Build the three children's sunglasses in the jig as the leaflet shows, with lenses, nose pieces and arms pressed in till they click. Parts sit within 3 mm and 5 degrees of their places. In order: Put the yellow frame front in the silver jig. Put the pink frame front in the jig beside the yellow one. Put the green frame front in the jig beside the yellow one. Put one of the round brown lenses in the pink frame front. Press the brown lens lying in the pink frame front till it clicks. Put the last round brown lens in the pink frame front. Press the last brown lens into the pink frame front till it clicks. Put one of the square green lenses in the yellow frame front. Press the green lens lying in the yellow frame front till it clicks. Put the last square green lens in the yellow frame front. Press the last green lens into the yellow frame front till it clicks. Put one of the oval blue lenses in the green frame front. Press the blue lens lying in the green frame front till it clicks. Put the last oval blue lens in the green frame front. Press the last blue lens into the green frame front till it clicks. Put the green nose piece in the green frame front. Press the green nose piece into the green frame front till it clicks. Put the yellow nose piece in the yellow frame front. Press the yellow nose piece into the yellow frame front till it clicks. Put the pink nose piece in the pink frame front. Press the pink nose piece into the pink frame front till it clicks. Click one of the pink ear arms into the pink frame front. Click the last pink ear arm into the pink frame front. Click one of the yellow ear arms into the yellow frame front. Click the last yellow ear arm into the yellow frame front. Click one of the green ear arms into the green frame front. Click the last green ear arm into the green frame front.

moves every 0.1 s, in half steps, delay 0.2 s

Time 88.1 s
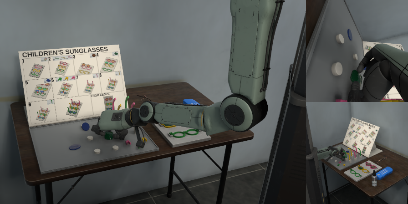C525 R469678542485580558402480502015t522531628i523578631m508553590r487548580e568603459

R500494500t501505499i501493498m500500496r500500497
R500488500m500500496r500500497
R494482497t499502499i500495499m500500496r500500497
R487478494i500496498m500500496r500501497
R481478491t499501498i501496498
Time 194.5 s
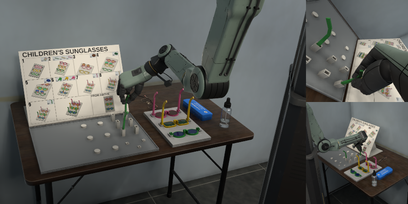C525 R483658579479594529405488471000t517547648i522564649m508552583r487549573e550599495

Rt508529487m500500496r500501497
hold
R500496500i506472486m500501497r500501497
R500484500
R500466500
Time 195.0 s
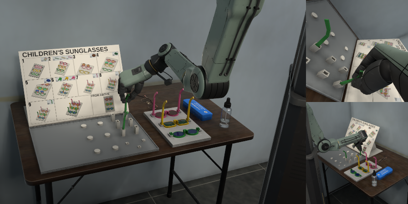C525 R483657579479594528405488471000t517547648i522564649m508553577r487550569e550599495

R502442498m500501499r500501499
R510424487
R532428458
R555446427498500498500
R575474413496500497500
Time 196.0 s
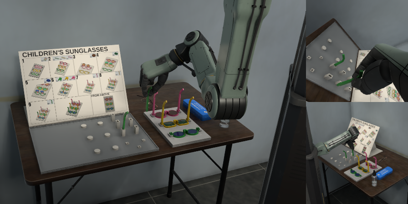C525 R511640554480594527405488472000t518547648i522564649m508554576r487551567e559604468

R625520501
R622520521495500495500
R614522534t510529487i506473487
R603522543497500495500
R578524537497500495500
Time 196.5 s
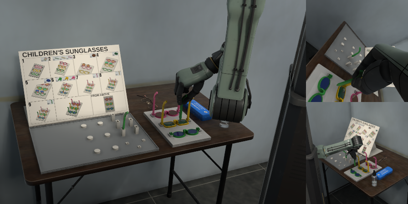C525 R541644554480595524405487472000t518547648i522564649m508554576r487551567e559604470

R551524525
R526518514
R509510505
hold
R500502500500500498500
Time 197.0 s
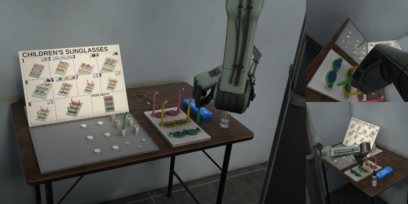C525 R556650561481596523405488472000t518547648i522564650m508554576r487551567e565603482

hold
hold
R503512490500508502500
R506522483499514504500
R504520488502510502500t511529487
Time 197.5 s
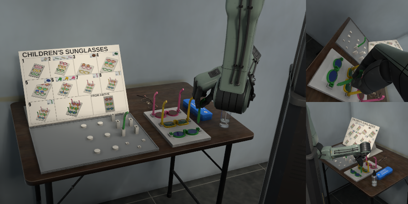C525 R557650561482596523404489473000t518547648i522564650m508554576r487551567e564603482

R501512496
R500512500
R500514502
R500510500
hold
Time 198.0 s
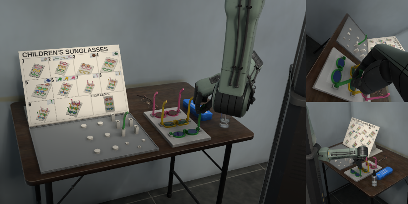C525 R557656559482595524403487479000t519547648i522564650m508554576r487551567e563603478

hold
hold
R500506500
R500512500
R500518500
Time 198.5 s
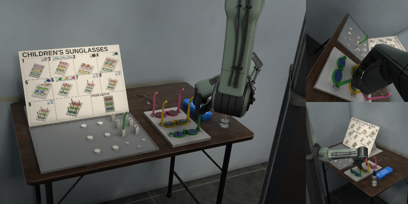C525 R557656559482595525403488479000t519547648i522564650m508554576r487551567e563603478

R500522500
R500522500t505528488i506471486
hold
hold
hold
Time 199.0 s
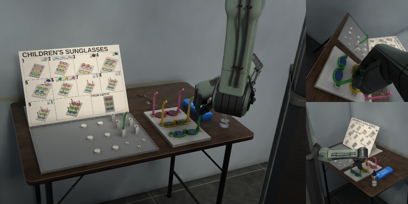C525 R558657559482595525403487478000t517548647i522564650m508554576r487551567e563603478

hold
R498512500t505519493i504479491
R500504500500500500500t501506498i501494498
Rt500499500i500501500
hold
R498504500t500499500
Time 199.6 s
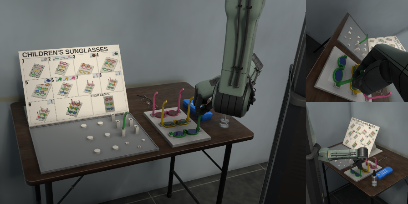C525 R558657559482595525403487479000t516547647i522565650m508554576r487551567e563603478

Ri500500499
Rt501497500i500503500
Rt502493500i499508499m500500502r500498504
Rt503491501i499508500m500498508r500497507
Rt502495501i499505500m500499506r500497508
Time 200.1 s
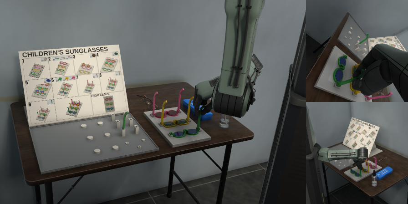C525 R557658559482595525403487478000t516545648i522567650m508554576r487551567e563603477

R500496500m500499508r500499507
R500478500t501500500m500501505r500500505
R497458504r500500504
R490434513t501500500m500500503r500500502
R476420525m500500502
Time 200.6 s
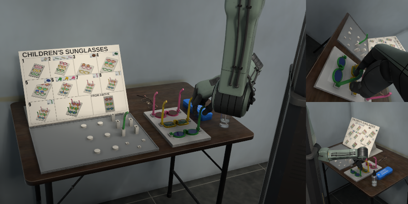C525 R557655559482595525403487479007t519538648i521575650m508553585r487548577e563603477

R451434546498498500500m500500502
R426458566496498501500m500500502
R409482574496498501500
R400498569496498501500
R392506554497498504500
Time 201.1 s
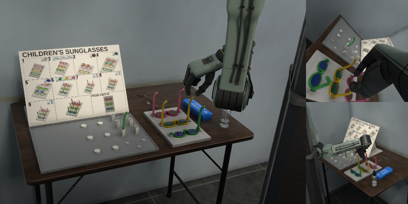C525 R547639569482595524403488478007t519538648i521575650m508553589r487548579e564602486

R386506537497498504500
R384506510498498502500
R385506484498498502500
R393508453497498504500
R405508430497498504500
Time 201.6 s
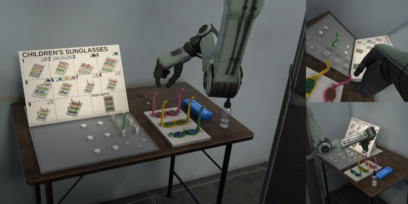C525 R517639582482596519404486476007t519538648i521575650m508553590r487548579e558599498

R417508412495498503500
R429510403495498503500
R443516401
R455520405498498502500
R468526427
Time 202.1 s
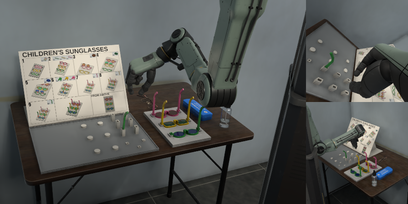C525 R490642560480597515404485475007t520538648i521575650m508553590r487548579e554603480

R482530455498498502500
R493524479
R497514492
R500506498500500502500
hold
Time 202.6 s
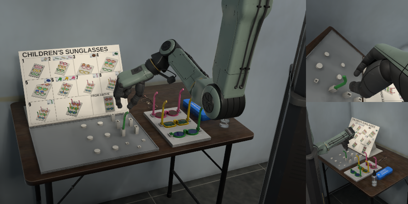C525 R484647546480597514405484474007t520538648i521575650m508553590r487548579e557604472

hold
hold
R498520498502498498500
R498538498504496499500
R500544498
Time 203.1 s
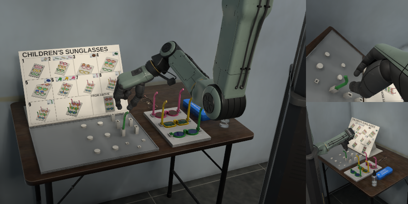C525 R484648546479597514405483474007t520538648i521575650m508553590r487548579e557604472

R500542500
R500530500
R500516500
hold
hold
